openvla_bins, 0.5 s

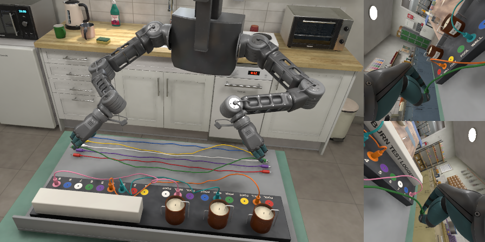R -404 96 1131, -60 61 51, -35 37 -86, 2, tips 15 35 124, 16 59 125, 7 46 62, -10 43 56. L 293 140 1095, 53 71 46, -16 -45 88, 2, tips 15 -35 124, 16 -59 125, 6 -45 63, -10 -43 55. Base. Camera 899, 3 -81 -59

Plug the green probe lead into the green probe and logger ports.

156 136 73 83 185 108 1 128 128 128 128 128 128 128 128 128 128 128 128 87 129 79 103 70 154 0 128 126 127 129 130 127 128 128 128 128 128 128 128 128 128
